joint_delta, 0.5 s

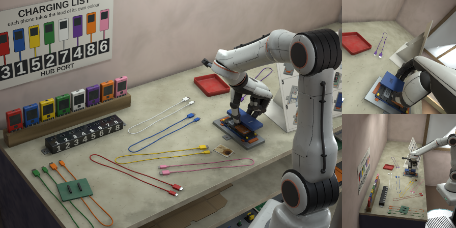R joints 33 10 118 -66 64 91, 404 -378 52, -2 -2 -100, -36 -93 3, 45, tips 20 36 177, 34 102 178, 10 103 178, -14 61 79, -31 59 72. Torso joints 421. Camera -144 1156 1139, 39 -72 -57, -85 -52 8

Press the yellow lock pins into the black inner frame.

R495535466499501505485t505539487i498481495m498480493r500500500l500500500
